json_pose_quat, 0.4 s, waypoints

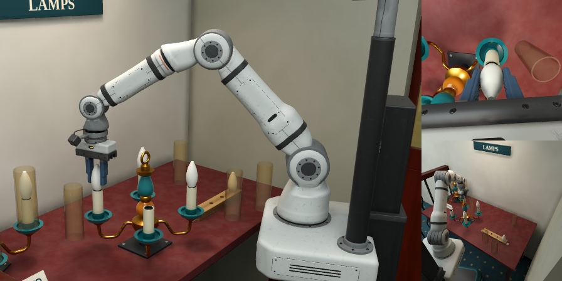R 657 46 225, -1 0 -100, 97 -23 -1, 34. Camera 92 1384 809, 16 -94 -30, -98 -18 4
{"arm": {"position": [0.657, 0.046, 0.225], "rotation": [0.002, -0.784, -0.621, 0.004], "gripper": 0.034}}

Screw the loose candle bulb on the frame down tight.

{"arm": {"position": [0.657, 0.046, 0.226], "rotation": [0.001, -0.789, -0.614, 0.000], "gripper": 0.047}}
